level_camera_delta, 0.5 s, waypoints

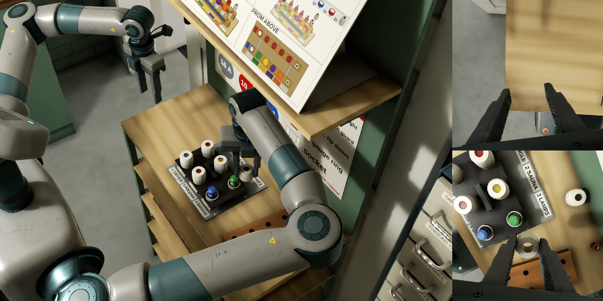R 45 1072 822, 1 100 6, 100 -1 -1, 37. L -237 1086 1129, 0 100 0, 71 0 -71, 56. Base. Camera 1202, -1 77 64, 100 1 0

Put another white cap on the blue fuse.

R409505487500462501490 L500500500 B500500500
